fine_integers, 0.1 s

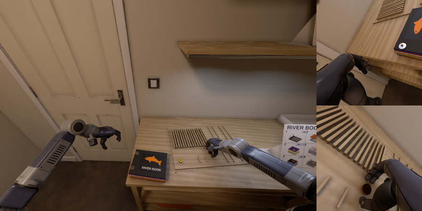R 494 -384 23, 0 0 -100, 100 -4 0, 39, tips 15 20 124, 24 73 125, 6 74 125, -10 40 66, -21 39 59. L 553 210 117, 0 0 -100, -66 75 0, 63, tips 15 -8 124, 23 -86 125, 6 -86 125, -10 -40 66, -21 -39 59. Base. Camera 121 -10 665, 82 -9 -57, -11 -99 0
49432,-38401,2263,22618,21796,13,3861,1530,2005,12408,2351,7328,12488,599,7405,12536,-996,4011,6594,-2131,3888,5939,55314,21038,11729,11028,-29403,28,6350,1509,-768,12428,2316,-8636,12542,644,-8600,12540,-978,-3995,6608,-2124,-3897,5933,0,0,0

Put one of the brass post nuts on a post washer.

49394,-38457,2203,22634,21785,-4,3170,1530,2455,12408,2351,7028,12488,599,6954,12535,-1003,4013,6602,-2142,3893,5889,55325,21039,11712,11029,-29401,27,6336,1516,-792,12425,2311,-8618,12542,640,-8644,12536,-981,-4002,6595,-2100,-3904,5895,-7,-15,-1
